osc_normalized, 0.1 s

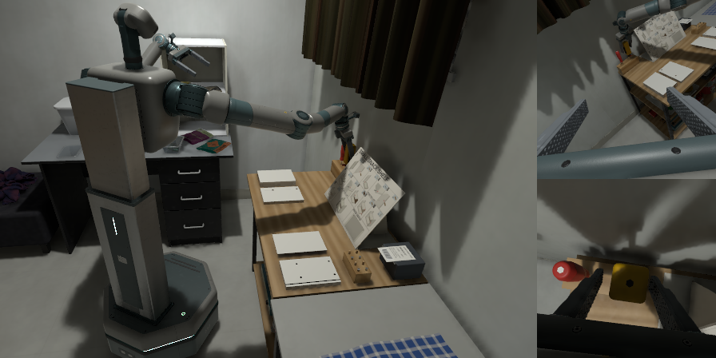R 701 -756 169, 20 -31 -93, -85 -53 0, 75. L 654 99 516, 9 -88 -46, -98 1 -21, 128. Base. Camera -941 -938 909, 81 31 -50, 38 -92 4

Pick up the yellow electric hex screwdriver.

[0.001, -0.005, -0.010, 0.000, 0.000, 0.000, -0.17, 0.002, 0.000, -0.001, 0.000, 0.000, 0.000, -1.00, 0.000, 0.000, 0.000]
